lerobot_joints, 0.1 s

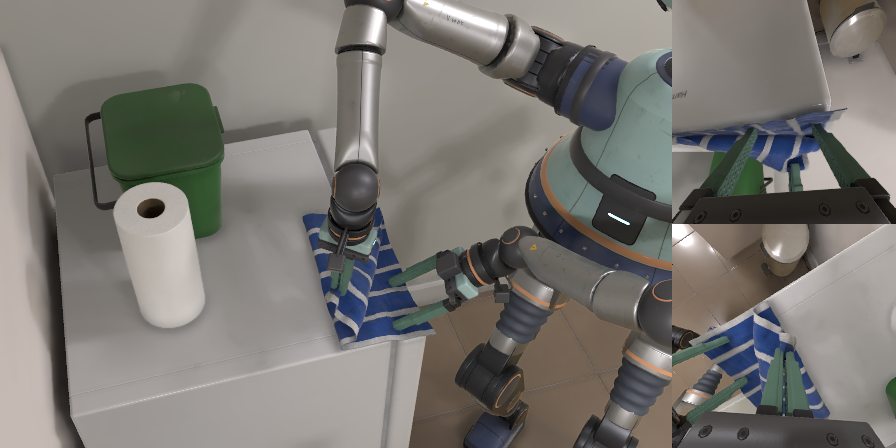R joints -50 138 27 104 -71 54 22, 444 -308 74, 5 -7 -100, 33 -94 9, 2. L joints 80 -13 -118 93 18 -54 95, 370 -238 15, 52 -60 -61, 76 65 0, 80. Torso joints 351. Camera 1081 198 1113, -53 -42 -74, -64 77 1
{"right_j1.pos": -50.2, "right_j2.pos": 138.4, "right_j3.pos": 27.1, "right_j4.pos": 104.2, "right_j5.pos": -71.1, "right_j6.pos": 54.0, "right_j7.pos": 21.9, "right_grip.pos": 3, "left_j1.pos": 80.2, "left_j2.pos": -13.4, "left_j3.pos": -117.5, "left_j4.pos": 93.0, "left_j5.pos": 17.8, "left_j6.pos": -54.0, "left_j7.pos": 95.0, "left_grip.pos": 100, "t1.pos": 351.0}

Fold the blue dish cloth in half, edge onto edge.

{"right_j1.pos": -46.6, "right_j2.pos": 137.7, "right_j3.pos": 31.2, "right_j4.pos": 110.7, "right_j5.pos": -76.3, "right_j6.pos": 58.7, "right_j7.pos": 23.2, "right_grip.pos": 0, "left_j1.pos": 80.2, "left_j2.pos": -13.3, "left_j3.pos": -117.6, "left_j4.pos": 92.8, "left_j5.pos": 18.1, "left_j6.pos": -53.7, "left_j7.pos": 94.9, "left_grip.pos": 100, "t1.pos": 350.3}
